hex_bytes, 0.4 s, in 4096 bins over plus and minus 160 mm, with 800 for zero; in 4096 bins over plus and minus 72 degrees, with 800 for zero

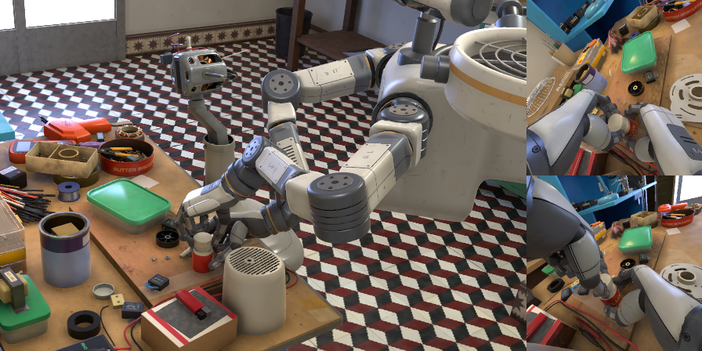R -43 783 1121, -52 60 -61, -75 1 66, 32, tips 15 27 124, 24 74 125, 6 74 125, -10 43 55, -22 42 51. L -50 734 1118, 0 100 0, 99 0 -17, 27, tips 16 -26 124, 23 -68 125, 6 -68 125, -10 -42 56, -22 -42 51. Camera 826, 4 47 88, 100 -9 0

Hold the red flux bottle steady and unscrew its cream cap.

800800800800800800D2C80080080080080080080080080080080080080080080080680760C800800800DF4800800800800800800800800800800800800800800800
